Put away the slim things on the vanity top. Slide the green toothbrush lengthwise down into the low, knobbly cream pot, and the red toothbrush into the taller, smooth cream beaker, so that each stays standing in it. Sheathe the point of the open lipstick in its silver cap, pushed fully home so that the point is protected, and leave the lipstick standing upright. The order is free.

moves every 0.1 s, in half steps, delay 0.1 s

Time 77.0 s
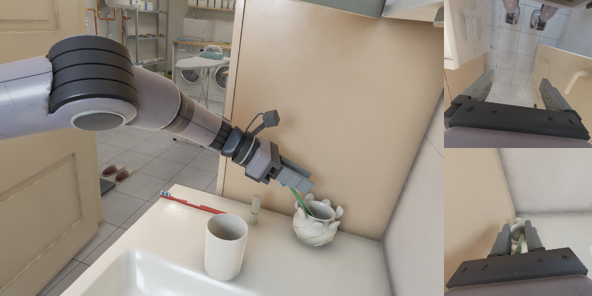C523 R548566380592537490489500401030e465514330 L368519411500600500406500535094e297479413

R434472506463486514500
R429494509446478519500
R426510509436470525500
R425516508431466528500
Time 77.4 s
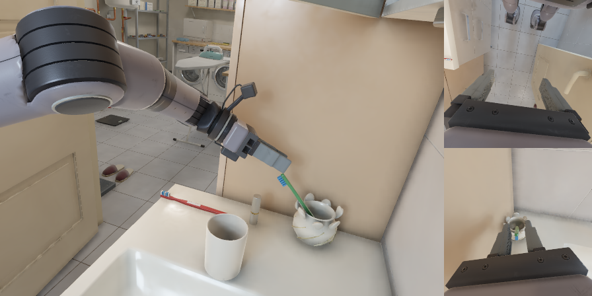C523 R534559382590543490501475403030e462507325 L368519411500600500406500535094e297479413

R425518508431464528500
R423518509432462527500
R426520509435460527500
R430520511439458529500
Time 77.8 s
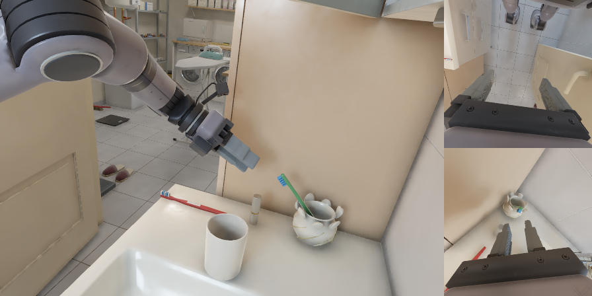C523 R518563384583555487533435432030e459499328 L368519411500600500406500535094e297479413

R435522515439456529500
R441526518442452530500
R443530521442450530500
R447532523445450530500e496500528
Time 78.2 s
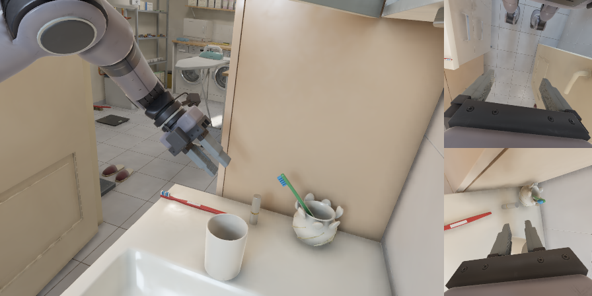C523 R504568387574565486563424482030e455494333 L368519411500600500406500535094e297479413

R454532525448448530500e507516522
R459534529450446531500e506516524
R462538529452444530500
R462538532452440530500
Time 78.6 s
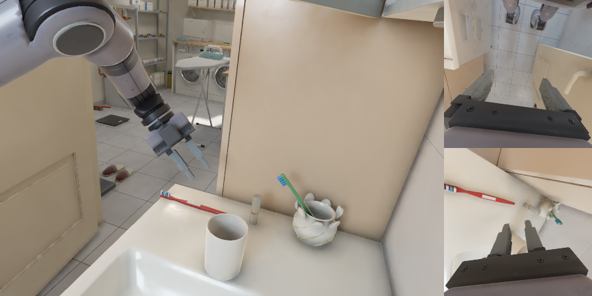C523 R493575392564575484574444536030e455496339 L368519411500600500406500535094e297479413

R464538533455440530500e509528528
R464536533458440530500e513534523
R466536529462442529500
R473528524471450525500
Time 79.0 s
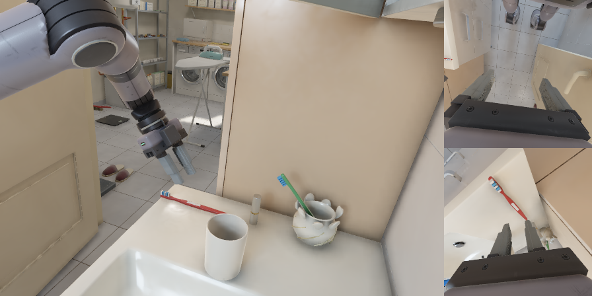C523 R485583399554583483556480580030e456501346 L368519411500600500406500535094e297479413

R482518516482466516500
R492510509492482509500
hold
R500500500500500500500
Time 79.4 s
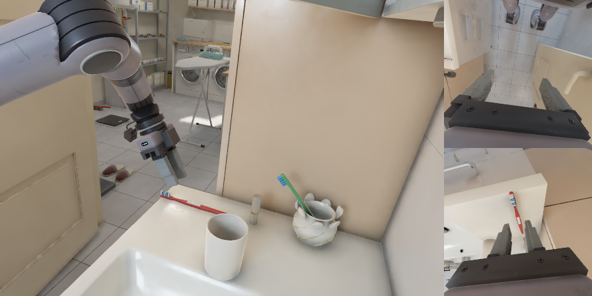C523 R481588403547587483534500594030e456503350 L368519411500600500406500535094e297479413

hold
R502500499
R505508496
R509520495
R518536494
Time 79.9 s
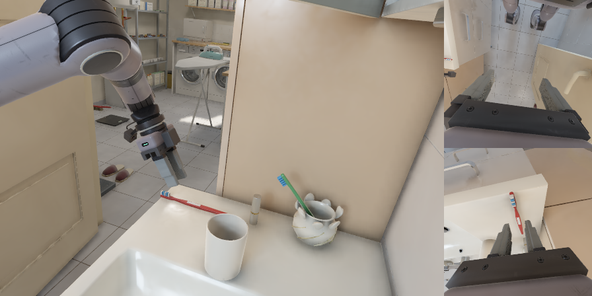C523 R481588402547587483534500594030e456503350 L368519411500600500406500535094e297479413

R524544492500498500500
R523542490
R517534492
R512522496
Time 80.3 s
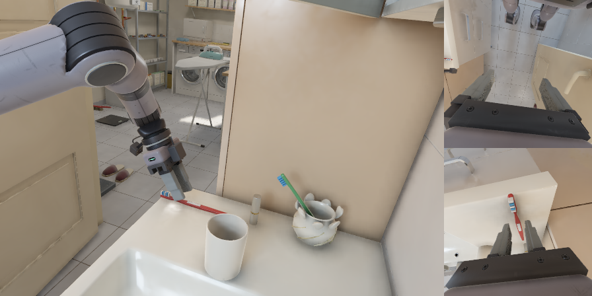C523 R485597401547587483533500594030e458507351 L368519411500600500406500535094e297479413

R509514498
hold
hold
hold
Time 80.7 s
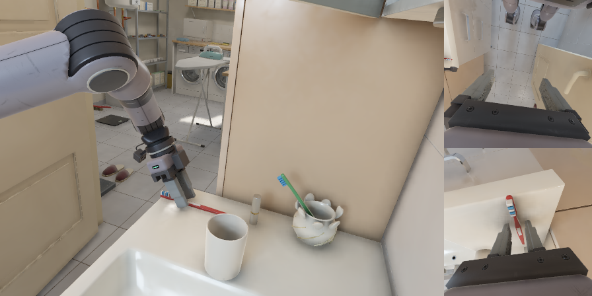C523 R487600400547587483533500594030e458509351 L368519411500600500406500535094e297479413

R500504500500500500470
hold
hold
hold
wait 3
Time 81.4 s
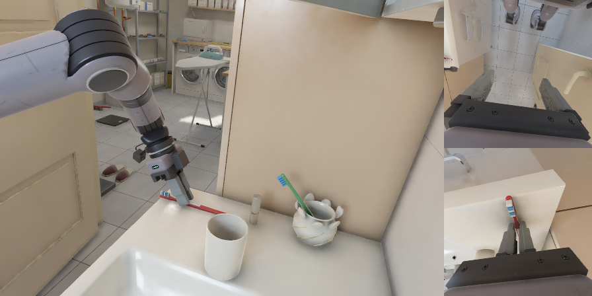C523 R487600400547587483533500594011e458509351 L368519411500600500406500535094e297479413

hold
R501492502
R498476501
R496450501
R493428501502502499500
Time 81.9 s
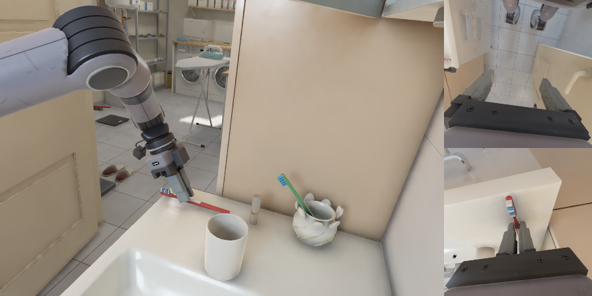C523 R487596400547587483533500594011e458508350 L368519411500600500406500535094e297479413

R496418495506514495500
R502420486510530490500e494470472
R509428475517546482500e495474474
R513438467524560476500e493476475
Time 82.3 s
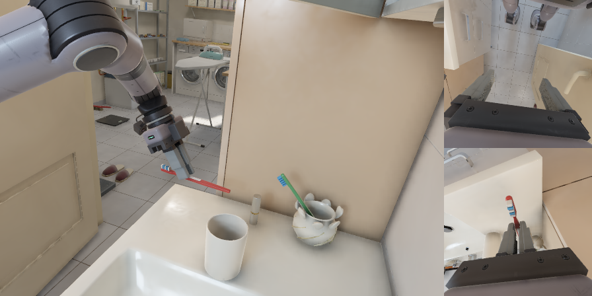C523 R487579398549585482547492588011e457501344 L368519411500600500406500535094e297479413

R515442463529568472500
R516442462531568468500
R516442462533568467500
R515444461534566466500
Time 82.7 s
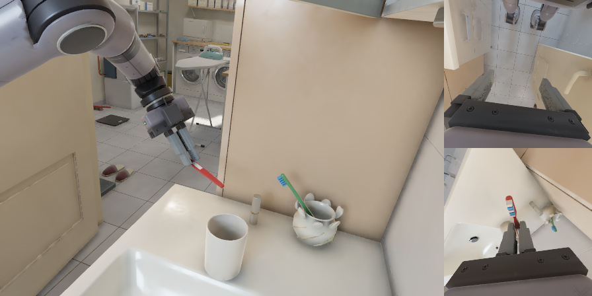C523 R490566390557578474577461551011e455495339 L368519411500600500406500535094e297479413

R516448462536566465500
R516452462538564461500
R516456462539562459500e496490478
R516460462539560459500
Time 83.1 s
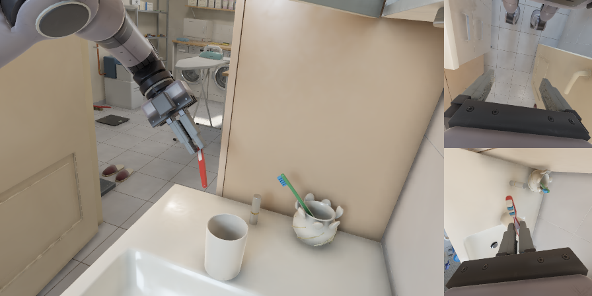C523 R494555382563570467574432497011e453491334 L368519411500600500406500535094e297479413

R516470462541558458500
R515474463543556457500
R515480463544556456500
R516486462545554453500
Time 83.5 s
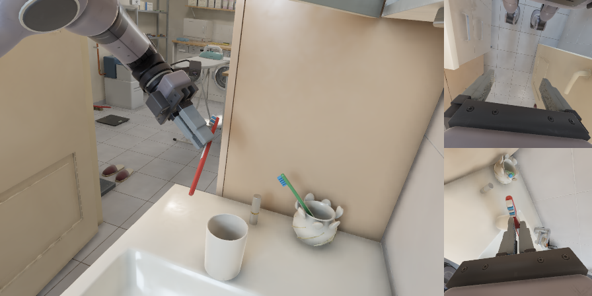C523 R497548374568561460538424448011e452489329 L368519411500600500406500535094e297479413

R516492462545550453500
R515494463546548452500
R515496463548546450500e509514483
R516498462548544448500e509512483
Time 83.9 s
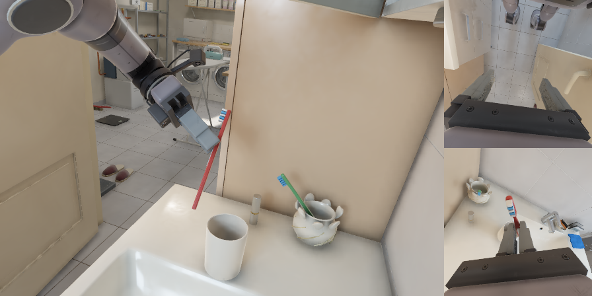C523 R500546366572551453488443419011e452490326 L368519411500600500406500535094e297479413

R516500462548542448500e496496495
R513498465546540449500e494492495
R509496473538530458500
R508498478530520470500
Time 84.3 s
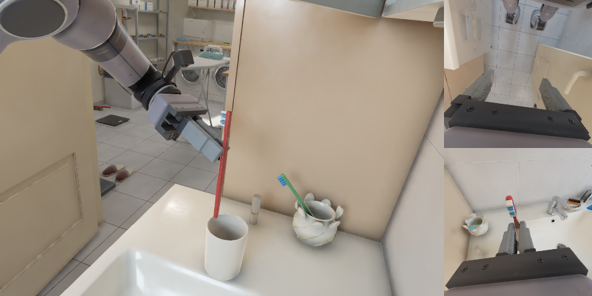C523 R503546358575540448449486415011e453490323 L368519411500600500406500535094e297479413

R506500488515512483500
hold
hold
hold
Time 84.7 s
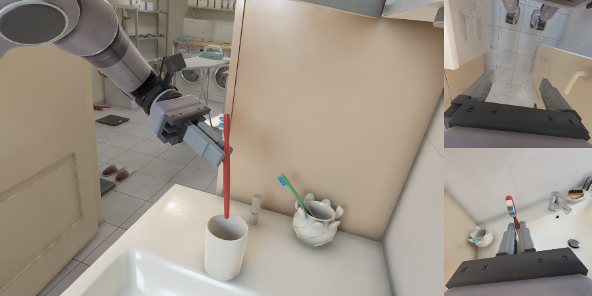C523 R504546356576537446442500419011e454492322 L368519411500600500406500535094e297479413

R502512499e500498503
R502526499e499496511
R505546496e502500522
R506564495e511514524
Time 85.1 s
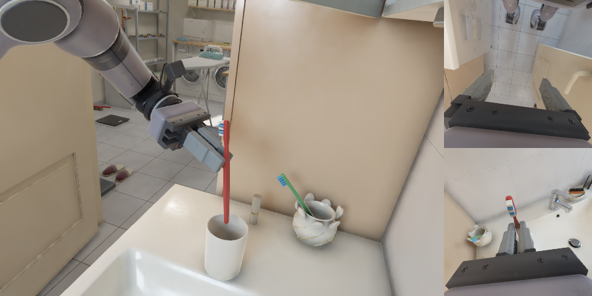C523 R505550356576537446442500418011e453491324 L368519411500600500406500535094e297479413

R509574495
R511576494
R509568495
R506556495
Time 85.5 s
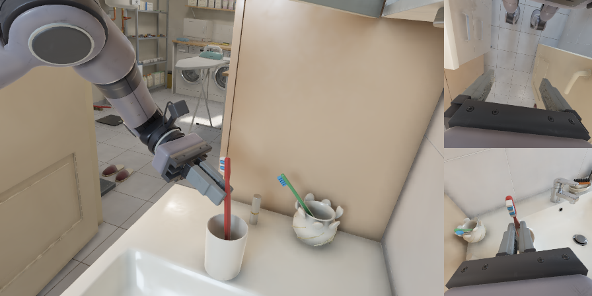C523 R507565354575537446442499418011e457497329 L368519411500600500406500535094e297479413

R503538498
R502522499502500499519
R500510500
R500504500
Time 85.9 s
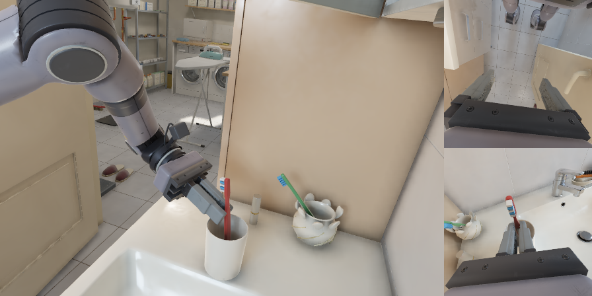C523 R507573354576537446442500418011e460501332 L368519411500600500406500535094e297479413

hold
hold
hold
hold
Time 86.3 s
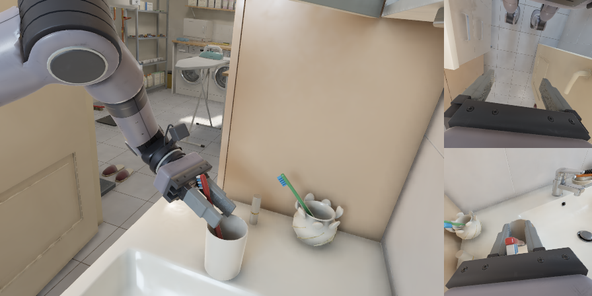C523 R507573354576537446442500418030e460502332 L368519411500600500406500535094e297479413

hold
R494498505
R486496511
R475494517
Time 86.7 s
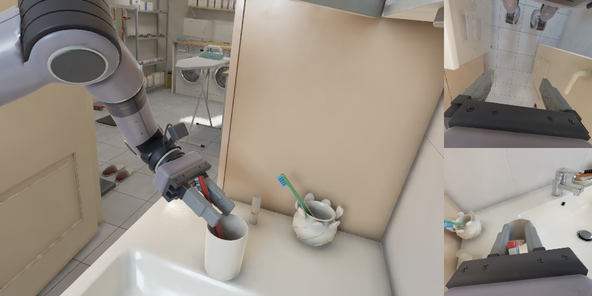C523 R506573354576537446442500418030e460502332 L368519411500600500406500535094e297479413

R469490522
R466482524
R466474524
R467452523
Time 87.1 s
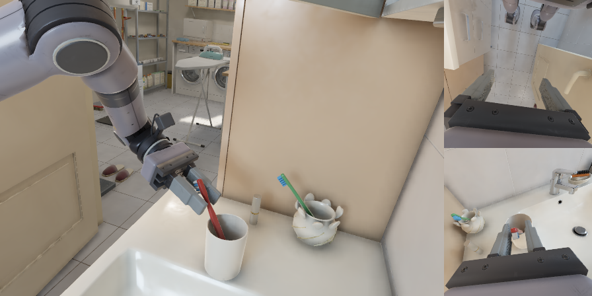C523 R499570359576537446442500418030e458500335 L368519411500600500406500535094e297479413

R467432520498500501540
R464424515500500503540
R461428508500500500540
R454436495500500500540
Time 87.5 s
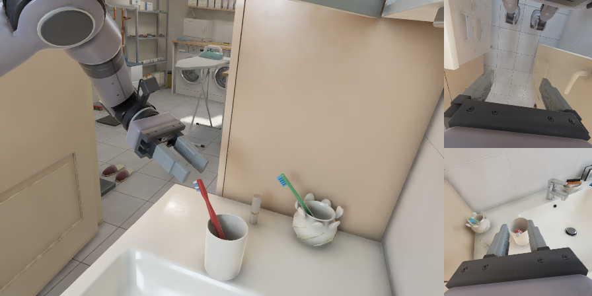C523 R492555363576538447442500418054e454493334 L368519411500600500406500535094e297479413

R449446484500500500526
R460462481
R475476487
R488490494
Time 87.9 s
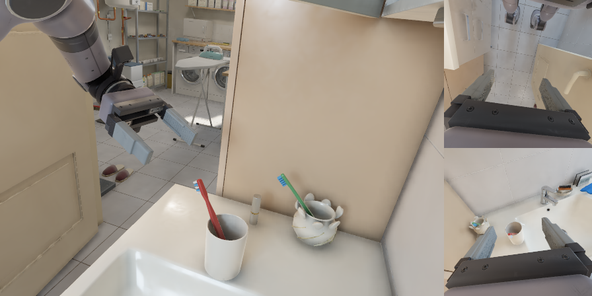C523 R482545360576538447443500418094e450487329 L368519411500600500406500535094e297479413

hold
R500500500
hold
hold
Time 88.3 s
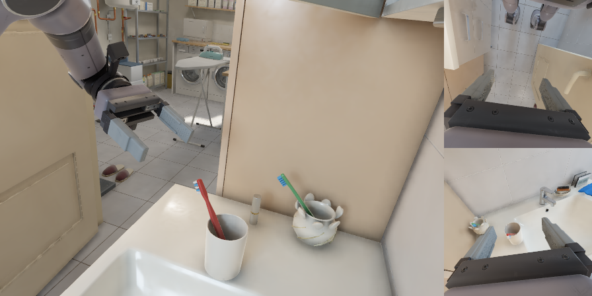C523 R482544360576538447442500418094e449486328 L368519411500600500406500535094e297479413

hold
hold
hold
hold
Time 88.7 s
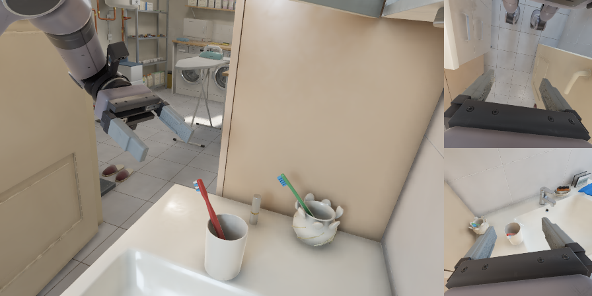C523 R482544360576538447442500418094e449486328 L368519411500600500406500535094e297479413

done
